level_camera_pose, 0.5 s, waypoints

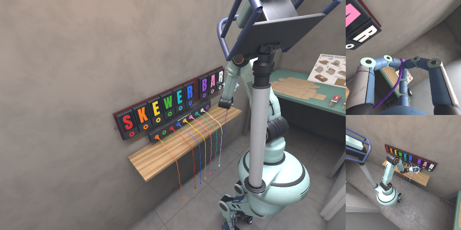R 382 487 1118, 41 -26 87, 74 -47 -49, 6, tips 0 -15 132, 8 4 132, -9 4 132. Base. Camera 1661, -6 56 83, 99 10 0
R596622529541474587574453451006t500500500i500500500m500500500 B500500500

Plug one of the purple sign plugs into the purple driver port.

R592638534535481592577450460000t499517487i486489486m516485483
